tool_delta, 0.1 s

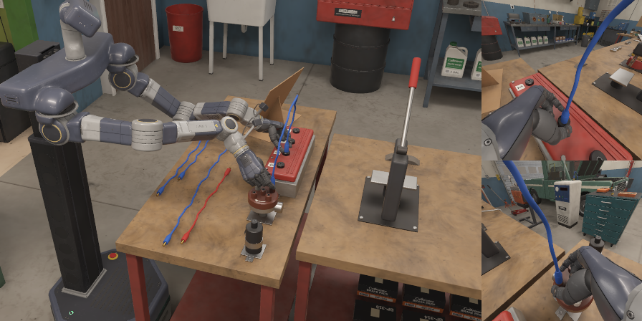R 111 1006 1438, 62 78 9, 14 0 -99, 19, tips 16 23 125, 15 71 125, 7 44 66, -10 41 59, -22 41 53. L 179 1015 1683, 48 76 -45, -67 -1 -74, 19, tips 15 -23 124, 15 -70 125, 7 -44 66, -10 -42 58, -22 -40 53. Base. Camera 1137, 0 54 84, 100 -1 0

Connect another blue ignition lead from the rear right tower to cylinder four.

R500500485500500500503t499498500i500502500m500500506r500499505l500499503 L499500485500500500503t500502500i500498500m499500506r500500503l500501505
